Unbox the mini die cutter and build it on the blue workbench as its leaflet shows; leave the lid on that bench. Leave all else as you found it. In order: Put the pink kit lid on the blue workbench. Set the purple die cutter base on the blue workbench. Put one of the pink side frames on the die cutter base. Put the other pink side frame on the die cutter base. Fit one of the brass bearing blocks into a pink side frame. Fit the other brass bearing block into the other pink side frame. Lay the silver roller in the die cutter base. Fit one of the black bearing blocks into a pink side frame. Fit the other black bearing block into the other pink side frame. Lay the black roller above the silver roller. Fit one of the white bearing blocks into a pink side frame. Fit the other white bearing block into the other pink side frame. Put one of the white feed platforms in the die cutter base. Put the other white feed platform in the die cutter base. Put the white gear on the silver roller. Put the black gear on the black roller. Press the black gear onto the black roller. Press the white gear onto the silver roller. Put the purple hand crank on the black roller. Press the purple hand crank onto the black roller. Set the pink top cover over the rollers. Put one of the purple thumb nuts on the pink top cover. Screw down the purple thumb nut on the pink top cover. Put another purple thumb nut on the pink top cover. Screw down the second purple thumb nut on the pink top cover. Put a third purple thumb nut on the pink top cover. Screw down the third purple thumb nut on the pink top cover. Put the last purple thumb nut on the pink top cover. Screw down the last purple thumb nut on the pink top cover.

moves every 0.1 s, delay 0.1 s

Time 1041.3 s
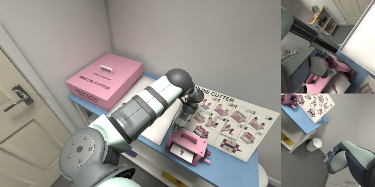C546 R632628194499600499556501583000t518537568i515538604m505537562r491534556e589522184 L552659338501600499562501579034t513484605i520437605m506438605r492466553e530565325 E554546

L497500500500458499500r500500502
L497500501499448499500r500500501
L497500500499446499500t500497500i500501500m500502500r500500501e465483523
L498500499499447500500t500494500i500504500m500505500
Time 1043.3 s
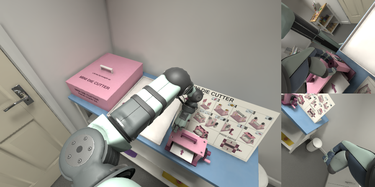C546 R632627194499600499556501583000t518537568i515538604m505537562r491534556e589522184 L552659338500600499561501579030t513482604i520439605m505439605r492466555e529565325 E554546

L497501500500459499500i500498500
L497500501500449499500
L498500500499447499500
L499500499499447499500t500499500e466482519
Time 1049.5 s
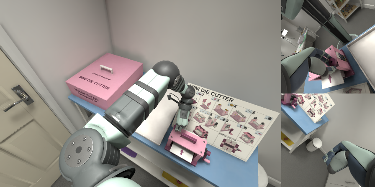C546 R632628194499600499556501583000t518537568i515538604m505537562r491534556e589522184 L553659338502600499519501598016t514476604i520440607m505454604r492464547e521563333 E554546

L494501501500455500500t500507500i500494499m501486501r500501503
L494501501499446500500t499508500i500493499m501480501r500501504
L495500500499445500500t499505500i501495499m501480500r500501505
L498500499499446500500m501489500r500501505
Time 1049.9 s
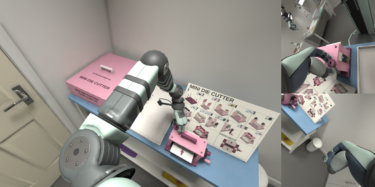C546 R632627194500600499556501583000t518537568i515538604m505537562r491534556e590522183 L553659338501600499450501587036t513483605i519434605m505436605r492465551e510555338 E554546

L500500499499447500500m500500501r500501504
L501500499500448500500i500502500m500505501
L500500500500453500500e482489503
L499500500500469500500i500503500m500503500
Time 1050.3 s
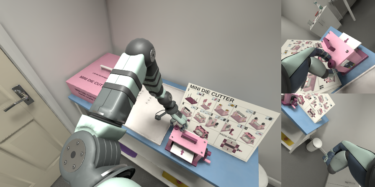C546 R632627194499600499556501583000t518537568i515538604m505537562r491534556e589522184 L553659339500600499404501529036t513484605i520435605m506436605r492466555e501548340 E554546

L498500501500485499500i500503500m500502500
L499500501
hold
Lm499501500
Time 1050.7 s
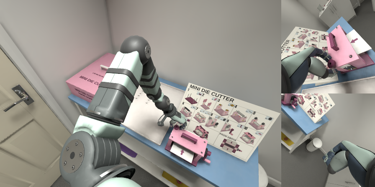C546 R632627194499600499556501583000t518537568i515538604m505537562r491534556e589522184 L553659339501600499401501516034t513484605i520438605m505438605r492466555e499548340 E554546

Li500500501
Lt500499500i500501501m500502501
Lt500495500i500504500m500505500
L499500499i500506500
Lt499495500i500506500m500506500
L499500499500503501500t499495500i500505500m500505500
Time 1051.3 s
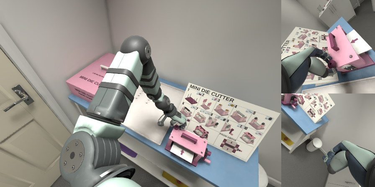C546 R632627194499600499556501583000t518537568i515538604m505537562r491534556e589522184 L553659339501600499401501516025t513480605i520442606m505444605r492466555e499547340 E554546

L499500500501513501500t500501500i500506500m500505500
L499500500501523500500t500501500i500506500m500505500
L499500500500529500500i500504500m500503500
L499500500500531500500t500490498i499504498m500503498
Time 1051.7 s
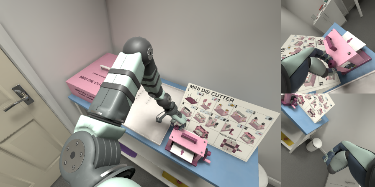C546 R632627194499600499556501583000t518537568i515538604m505537562r491534556e589522184 L553658339501600499410501544021t513481605i520446606m505449606r492466555e502549340 E554546

L498501500500531500500t501482496i499507497m500505497r500500498
L498500499501531500500t502477493i498511496m500507496
L498500499501531501500t502480494i499513496r500500497
L498500498500531501500i499515495
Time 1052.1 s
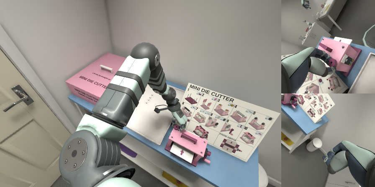C546 R632627194499600499556501583000t518537568i515538604m505537562r491534556e589522183 L554659339501600500439501579015t514476604i519444606m505452603r492466553e508553338 E554546

L497500498500530501500t500483494i499513496m500504498r500500498
L497500498500529500500t498482494i498516495m500503499r500500498
L496499498500523500500t496482494i498514496r500500498
L496499498500515500500
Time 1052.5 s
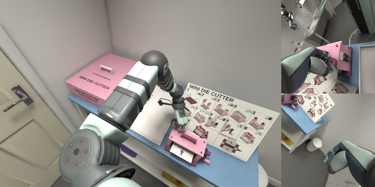C546 R632628194499600499556501583000t518537568i515538604m505537562r491534556e588522183 L553659339502600499474501597014t517475604i519443606m505455603r492466550e513558336 E554546

L495500498501511501500t495482494r500500498
L497499499500496500500t494483494i499515496m501500500r500499498
hold
L497499500t493483494i499517495
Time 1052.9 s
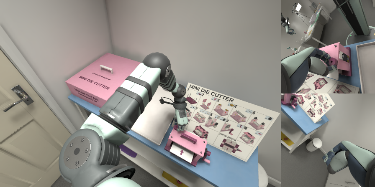C546 R632627194499600499556501583000t518537568i515538604m505537562r491534556e589522183 L554659339502600499475501597014t516475604i520443606m505454603r492466548e514558336 E554546

hold
Lr500499499
L498499500t501488496i498518494m499501500
Lt504490497
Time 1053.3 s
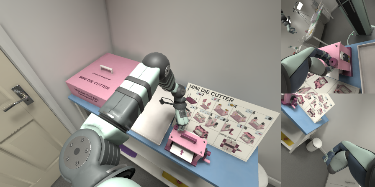C546 R632628194499600499556501583000t518537568i515538604m505537562r491534556e588522184 L554659339502600499476502597006t507469602i521445606m506455603r492465547e514559336 E554546

Lt505490497r499499499
Lt505491497i497515494m500502498
Lt503494498i498510497m500501499
L495499501t500498499i499502499r501501500
Lt499500500i500499500m500498501r501501501
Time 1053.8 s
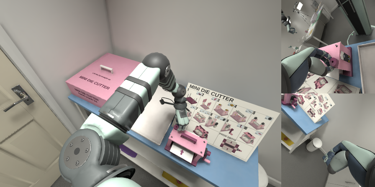C546 R632628194499600499556501583000t518537568i515538604m505537562r491534556e589522184 L554659339502600499476502597007t508470602i521445606m505457602r491464546e514559336 E554546

Lt500501500
Li501500500m500497501
Lt501502500
Lt501504500i500498500m500495501
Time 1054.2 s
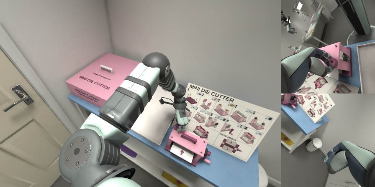C546 R632627194499600499556501583000t518537568i515538604m505537562r491534556e589522183 L554658339502600499476501597011t507471602i522442606m505455603r492465547e514558336 E554546

Lt503510501i499495499m500486502r500501503
Lt504513502i499492499m501478502r500501505
Li498492499m501476502r500502505
Lt503506501i499497500m501489501r500501505
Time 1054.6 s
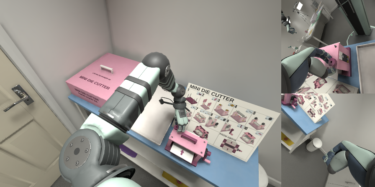C546 R632627194499600499556501583000t518537568i515538604m505537562r491534556e589522183 L554659339501600499475501597035t511483604i521435605m505437605r492466552e514558336 E554546

hold
Lt501501500i500502500
Lm500498500
L499496497t500501500
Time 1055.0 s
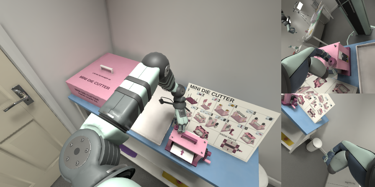C546 R632627194499600499556501583000t518537568i515538604m505537562r491534556e589522183 L554659339501600499475502597038t512485604i520435605m505435605r492467555e514559336 E554546

L499488497r500500501
L500481498
L500479498m501499500
L499482499m500502500
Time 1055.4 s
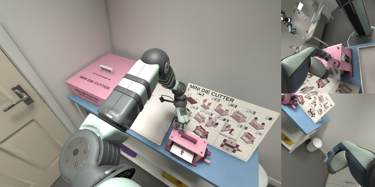C546 R632627194499600499556501583000t518537568i515538604m505537562r491534556e589522184 L554652339502600499475501597039t512486604i520435605m505433605r492467556e513553335 E554546

L499490500
hold
hold
hold
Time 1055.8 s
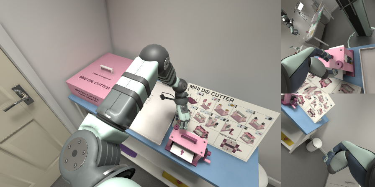C546 R632627194499600499556501583000t518537568i515538604m505537562r491534556e589522183 L554650339502600499475501597038t512486604i520435605m505435605r492467556e513552335 E554546

L494499503500496499500
L488499507500491499500
L482499511500487500500
L478500514500484500500
